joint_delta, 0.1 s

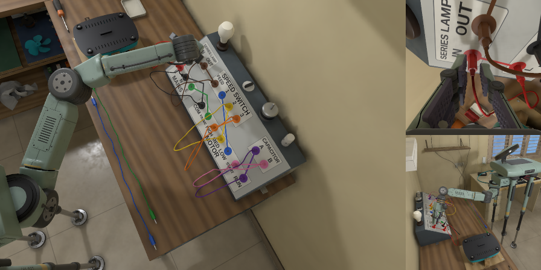R joints -54 107 83 68 -70 -85 53, 903 297 159, 42 45 -79, -79 -25 -56, 18. Torso joints 556. Base. Camera 531 -303 1008, 26 31 -91, 88 -46 10

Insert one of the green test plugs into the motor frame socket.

R499506495504496492499500
